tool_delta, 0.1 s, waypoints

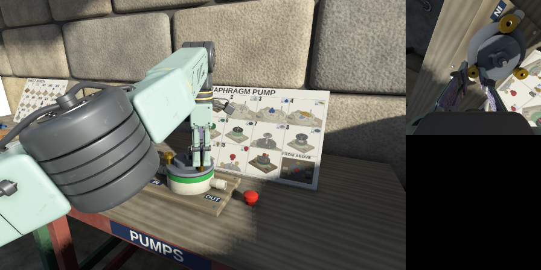R -9 249 549, 0 100 0, -9 0 100, 22. Base. Camera 372, 0 33 95, 100 1 0

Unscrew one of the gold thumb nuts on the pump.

R500500500500500437494
